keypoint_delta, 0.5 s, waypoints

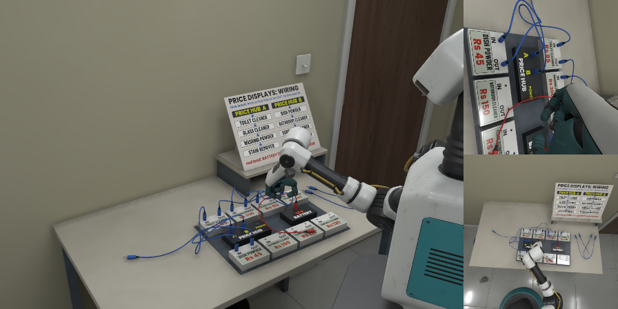R 186 725 1233, 42 89 16, -88 36 30, 9, tips 17 30 106, 18 64 107, 6 43 74, -10 40 66, -21 39 60. Base. Camera 899, 1 42 91, 100 -2 0

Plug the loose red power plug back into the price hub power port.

R551540522494505456506500490t500500500i500500500m500500499r500500500l500500500 B500500500
